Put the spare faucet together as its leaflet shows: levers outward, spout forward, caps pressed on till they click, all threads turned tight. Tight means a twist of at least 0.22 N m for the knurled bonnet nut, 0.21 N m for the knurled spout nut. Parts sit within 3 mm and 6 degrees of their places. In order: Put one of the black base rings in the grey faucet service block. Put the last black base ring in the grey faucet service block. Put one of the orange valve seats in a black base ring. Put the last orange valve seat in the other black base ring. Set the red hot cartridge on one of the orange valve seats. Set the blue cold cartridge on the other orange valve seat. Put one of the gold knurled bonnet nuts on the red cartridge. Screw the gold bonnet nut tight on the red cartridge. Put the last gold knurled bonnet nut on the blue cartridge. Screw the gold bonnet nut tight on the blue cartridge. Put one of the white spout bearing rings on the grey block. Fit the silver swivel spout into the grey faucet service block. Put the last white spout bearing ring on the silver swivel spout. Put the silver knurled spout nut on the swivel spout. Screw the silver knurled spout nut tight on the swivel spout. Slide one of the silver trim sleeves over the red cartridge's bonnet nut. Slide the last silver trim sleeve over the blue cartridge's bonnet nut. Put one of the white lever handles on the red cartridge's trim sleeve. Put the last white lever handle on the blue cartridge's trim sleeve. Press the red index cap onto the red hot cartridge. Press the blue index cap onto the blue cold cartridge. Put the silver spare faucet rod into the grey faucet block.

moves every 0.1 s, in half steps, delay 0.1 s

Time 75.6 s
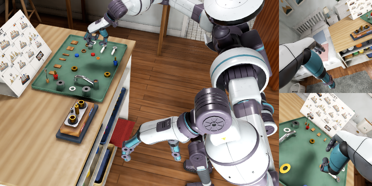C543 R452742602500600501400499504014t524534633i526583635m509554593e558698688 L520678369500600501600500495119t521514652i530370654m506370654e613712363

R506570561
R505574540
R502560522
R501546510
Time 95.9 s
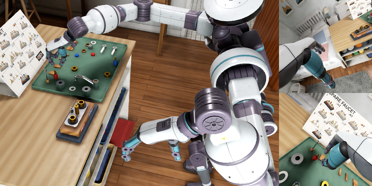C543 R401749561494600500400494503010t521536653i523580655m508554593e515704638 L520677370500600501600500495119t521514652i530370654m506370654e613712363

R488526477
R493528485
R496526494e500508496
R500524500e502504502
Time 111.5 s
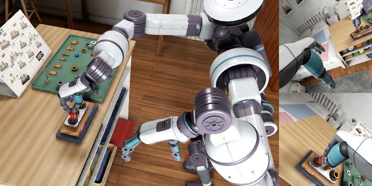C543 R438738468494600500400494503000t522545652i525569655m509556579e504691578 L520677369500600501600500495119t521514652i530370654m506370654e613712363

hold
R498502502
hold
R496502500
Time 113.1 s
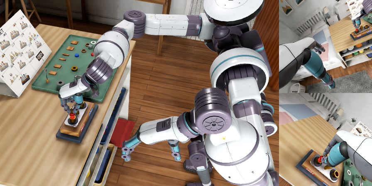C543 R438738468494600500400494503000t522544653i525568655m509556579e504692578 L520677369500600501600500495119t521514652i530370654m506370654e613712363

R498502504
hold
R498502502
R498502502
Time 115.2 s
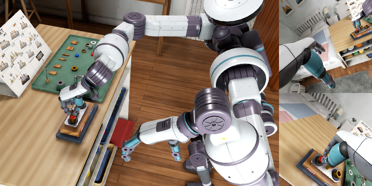C543 R438742468494600500400494503000t522545653i525569655m509556579e504694577 L520677369500600501600500495119t521514652i530370654m506370654e613712363

hold
R500504500
hold
R500504500
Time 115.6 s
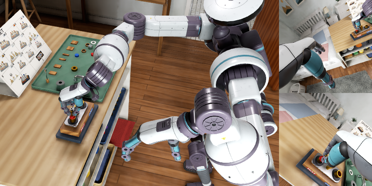C543 R438743468494600500400494503000t522545653i525568655m509556579e504694577 L520677369500600501600500495119t521514652i530370654m506370654e613712363

R500504500
R500500500
hold
hold
hold
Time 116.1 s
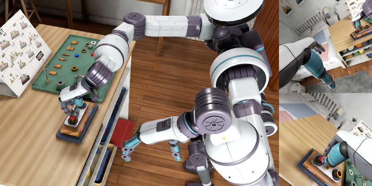C543 R438743468494600500400494503000t522545653i525568655m509556579e504695577 L520677369500600501600500495119t521514652i530370654m506370654e613712363

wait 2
Rt502508498
Rt501504499i501496499
Rt500499500i500501500
hold
Rt500499500
Ri500501500
Rt500499500i499502500
Rt500494500i499507500m500500501
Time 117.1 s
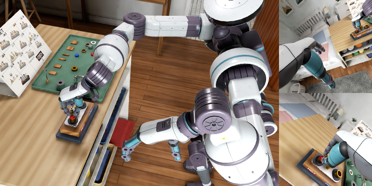C543 R438743468494600500400494503000t522543653i525570655m509556579e504695577 L520677369500600501600500495119t521514652i530370654m506370654e613712363

Rt500491500i499510500m500498505
Rt500493500i499508500m500496507
Rt499497500m500499506
Rm500500504
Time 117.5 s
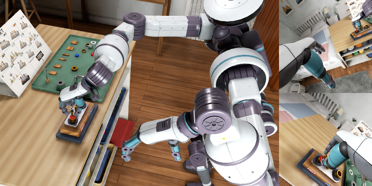C543 R438743468494600500400494503011t522535653i523580655m509553584e504695577 L520677369500600501600500495119t521514652i530370654m506370654e613712363

Rm500500503
R500492500m500500503
R500478500m500500503
R503464510m500500503
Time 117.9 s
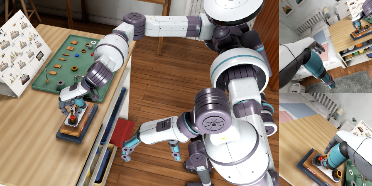C543 R438741468494600500400494503011t521535653i523580655m509553588e504694577 L520677369500600501600500495119t521514652i530370654m506370654e613712363

R508460527m500500503
R516466553m500500503
R527480580m500501502e498488584
R531492598m500501502e503490604
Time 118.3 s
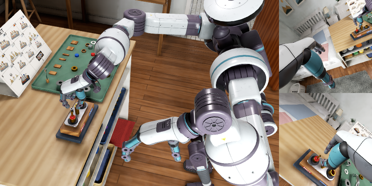C543 R441734476494600500400494503011t521535653i523580655m509553592e503691589 L520677369500600501600500495119t521514652i530370654m506370654e613712363

R533496605
R533498605
R533502605e517504605
R533500605e523498606
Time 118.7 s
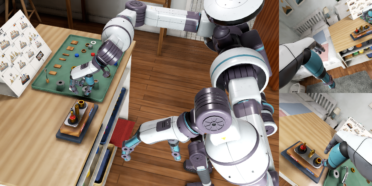C543 R448733498493600500400493503011t521535653i523580655m509554593e506691612 L520677370500600501600500495119t521514652i530370654m506370654e613712363

R533500605502500498500e527500602
R533502605e531506598
R533506605e537508601
R533506605e543502599
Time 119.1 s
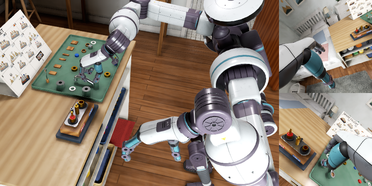C543 R455733520493600500400493503011t521535653i523580655m509554593e513692634 L520677369500600501600500495119t521514652i530370654m506370654e613712363

R535506605e548504595
R535504605e554506596
R533508605e560508596
R531508604e564506591
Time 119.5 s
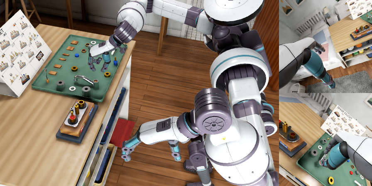C543 R463734542493600500400493503011t521535653i523580655m509554593e525693656 L520677369500600501600500495119t521514652i530370654m506370654e613712363

R533512605e570506589
R533510603e574506585
R533512603e582506586
R533514603
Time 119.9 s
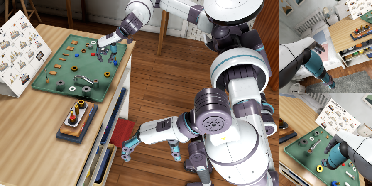C543 R470736565493600501400493503011t521535653i523580655m509554593e541695675 L520677369500600501600500495119t521514652i530370654m506370654e613712363

R533514603
R533520601
R531522598e600504567
R528524588e591500552
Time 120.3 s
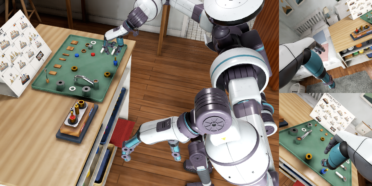C543 R477740587493600501400493503011t521535653i523580655m509554593e562697691 L520677369500600501600500495119t521514652i530370654m506370654e613712363

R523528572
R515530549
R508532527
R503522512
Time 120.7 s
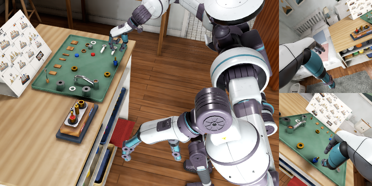C543 R481746600494600501400494503011t521535653i523580655m509554593e575699697 L520677370500600501600500495119t521514652i530370654m506370654e614712363

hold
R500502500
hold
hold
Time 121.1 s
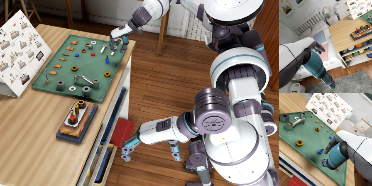C543 R482748601494600501400494503011t521535653i523580655m509554593e575699697 L520677369500600501600500495119t521514652i530370654m506370654e613711363

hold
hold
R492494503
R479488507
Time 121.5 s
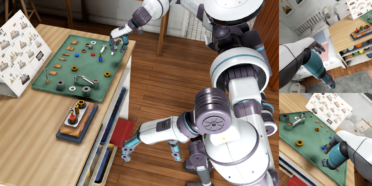C543 R482748601494600501400494503011t521535653i523580655m509554593e575699697 L520677369500600501600500495119t521514652i530370654m506370654e613711363

R463488511
R449490517
R435494520e475494488
R428498521e471494486
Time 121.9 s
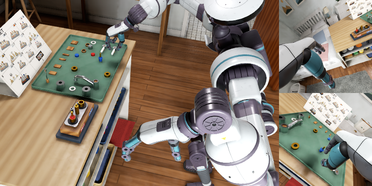C543 R473746604494600501400494503011t521535653i523580655m509554593e571699695 L520677369500600501600500495119t521514652i530370654m506370654e613712363

R432502521e477500488
R443504518
R461510515
R477516508
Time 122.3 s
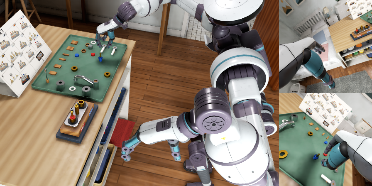C543 R459746608494600501400494503011t521535653i523580655m509554593e566699693 L520677369500600501600500495119t521514652i530370654m506370654e613711363

R490510503
hold
hold
hold
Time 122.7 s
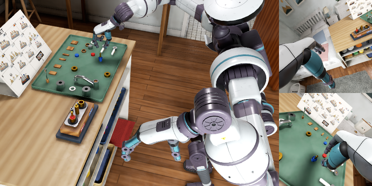C543 R457748609494600501400494503011t521535653i523580655m509554593e566700693 L520677369500600501600500495119t521514652i530370654m506370654e613711363

R499508490498502500500
R497516480
R496524474
R496526474
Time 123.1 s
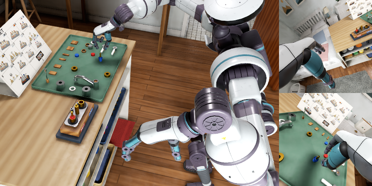C543 R457750606494600500400494504011t521535653i523580655m509554593e563701691 L520677369500600501600500495119t521514652i530370654m506370654e613711363

R497526482
R500526494
R502524500e500502500
R500520500
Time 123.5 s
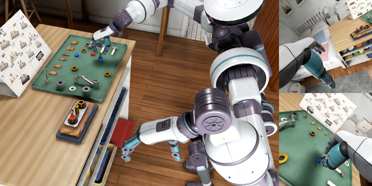C543 R456756603494600500400494504011t521535653i523580655m509554593e562703690 L520677369500600501600500495119t521514652i530370654m506370654e613712363

R498514500
R500510500
hold
hold
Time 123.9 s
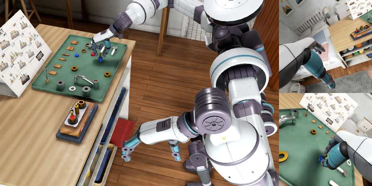C543 R456759603494600500400494504011t521535653i523580655m509554593e562704690 L520677369500600501600500495119t521514652i530370654m506370654e613712363

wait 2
Rt500501500i500498500
Rt500504500i500495500
hold
Rt500504500i500495500
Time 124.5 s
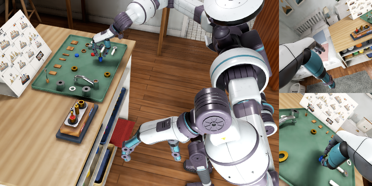C543 R456759603494600500400494504007t521538653i524576655m509554593e562704690 L520677369500600501600500495119t521514652i530370654m506370654e613712363

Rt500504500i500495500
Ri500495500
Rt500504500i501495500
Rt500504500i501494500
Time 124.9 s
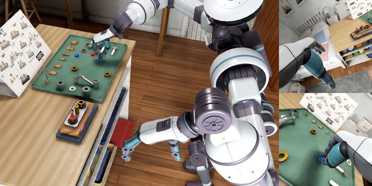C543 R456759603494600500400494504000t521542653i524571655m509554593e562704690 L520677369500600501600500495119t521514652i530370654m506370654e613712363

Rt500504500i501495500
Rt501500500i500498499
Rt501503499i501495498m500500498
Rt501507498i501492497m500499496
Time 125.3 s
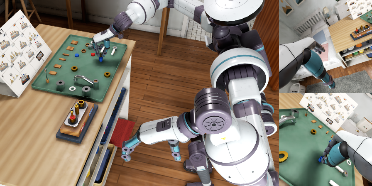C543 R456759603494600500400494504000t522543653i525569655m509554593e562704690 L520677369500600501600500495119t521514652i530370654m506370654e613712363

Rt500509497
Rt500509497i501492497m500500496
Ri501492497m500500496
Rt501509498i501491497m500500496
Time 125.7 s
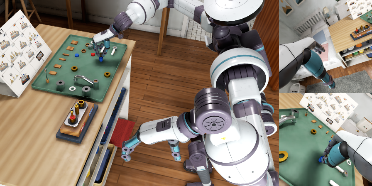C543 R456759603494600500400494504000t521544653i525568655m509554588e562704690 L520677369500600501600500495119t521514652i530370654m506370654e613712363

Rm500500496
Rt502509498m500500496
Rm500500496
Rm500500496
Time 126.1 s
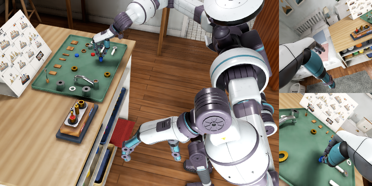C543 R456759603494600500400494504000t521545653i525568655m509554583e562704690 L520677369500600501600500495119t521514652i530370654m506370654e613712363

hold
R500498500m500501498
R500490500
R500478498
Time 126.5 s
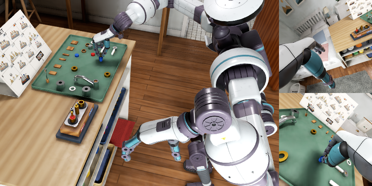C543 R456758603494600500400494504000t521545653i525568655m509555580e562704690 L520677369500600501600500495119t521514652i530370654m506370654e613712363

R499462488m500501499
R496454470
R494452445
R491456421e440480462
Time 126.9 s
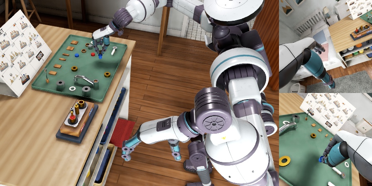C543 R456749597494600500400494504000t521545653i525568655m509556579e557701687 L520677370500600501600500495119t521514652i530370654m506370654e613712363

R490462407e429480449
R489470401e424486439
R489474397e426488437
R491480397e427490431
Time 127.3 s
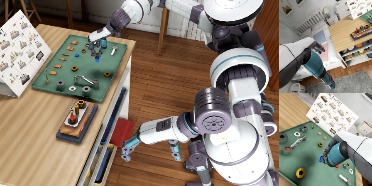C543 R453742576494600500400494504000t521545653i525568655m509556579e542698675 L520677369500600501600500495119t521514652i530370654m506370654e613712363

R489478397e431490429
R489480397e433490423
R489484395e435490419
R489488395502498500500e440492418
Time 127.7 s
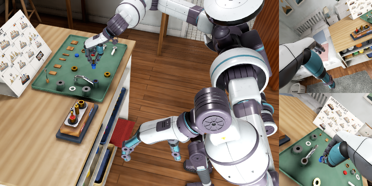C543 R451738554494600500400494504000t521545653i525568655m509556579e527696659 L520677369500600501600500495119t521514652i530370654m506370654e613711363

R489488395e442492412
R489486395e446490408
R491492395e452492410
R491490395e458490411
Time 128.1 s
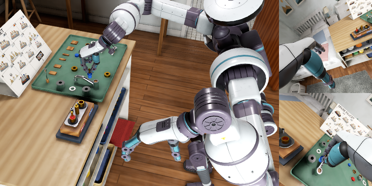C543 R448736531495600501400495503000t521545653i525568655m509556579e515694639 L520677369500600501600500495119t521514652i530370654m506370654e613712363

R491492395e461492403
R489492397e465492401
R489496397e471494404
R491496401e476494408
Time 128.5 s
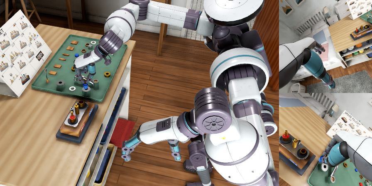C543 R446734509495600501400495503000t521545653i525568655m509556579e507692618 L520677369500600501600500495119t521514652i530370654m506370654e613712363

R492498413e482496417
R493504431e487500431
R495510456
R498516478
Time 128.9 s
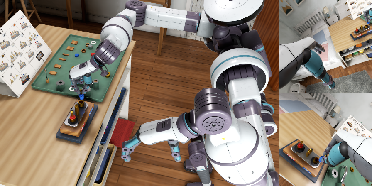C543 R445735493495600501400495503000t521545653i525568655m509556579e504692604 L520677369500600501600500495119t521514652i530370654m506370654e613712363

R500514494
hold
hold
hold
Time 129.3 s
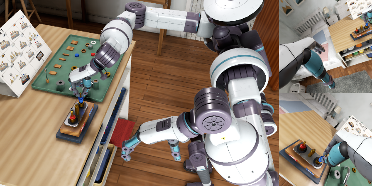C543 R445737493494600501400494503000t521545653i525568655m509556579e504693603 L520677369500600501600500495119t521514652i530370654m506370654e613712363

hold
R498500500
R496502500
R496504500
hold
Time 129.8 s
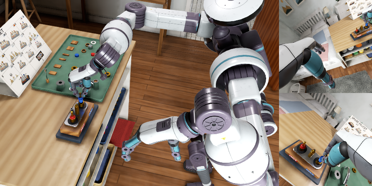C543 R444737492494600501400494503000t521545653i525568655m509556579e504693603 L520677369500600501600500495119t521514652i530370654m506370654e613712363

R500502500
R502504500
R500504500
R500504500
